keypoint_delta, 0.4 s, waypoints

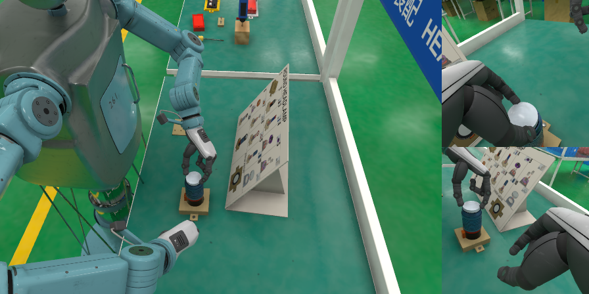R -97 722 367, -25 88 41, 85 0 53, 12, tips 16 28 124, 15 66 125, 6 43 74. L -63 764 573, -28 88 -40, -85 -3 53, 24, tips 15 -18 124, 15 -72 125, 6 -44 63. Base. Camera 904, 1 75 67, 100 -1 0

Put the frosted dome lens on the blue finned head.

R500500500504500503496500498t500500500i500500500m500501500 L500505500512500492488499507t501494499i501505499m500500502
